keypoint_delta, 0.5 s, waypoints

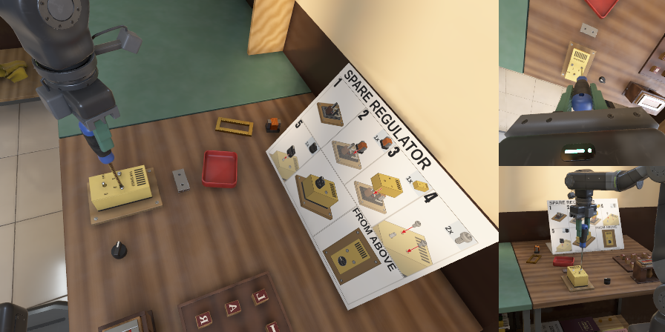R -201 393 321, 0 100 0, 73 0 -68, 31. Camera 1363, 10 81 58, 99 -12 0

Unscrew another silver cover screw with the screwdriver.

R499495501532500507472500494
